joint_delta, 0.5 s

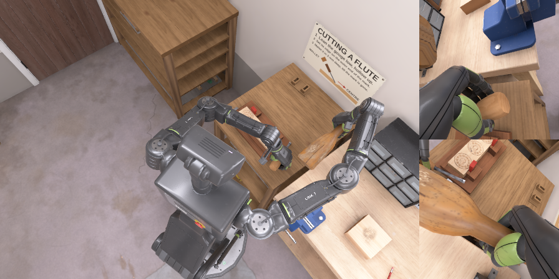R joints 100 31 -96 42 110 -92 -61, 593 -307 1092, -16 -37 -91, 24 88 -40, 0, tips 15 46 121, 22 48 125, 5 42 122, -12 47 122, -27 46 108. L joints 72 4 -82 94 69 -70 8, 374 -148 962, -3 15 -99, -16 97 15, 31, tips 0 -22 122, 21 -66 124, 4 -69 125, -12 -70 122, -27 -66 109. Torso joints 478. Base. Camera -173 -203 2278, 33 26 -91, 59 -81 -2

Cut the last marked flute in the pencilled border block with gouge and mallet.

R499492501482506486494501t507535479i495465476m500494495r500500499l500499500 L478459445416514545322485t510464488i499515495m500512496r501506498l500500500 B500500500
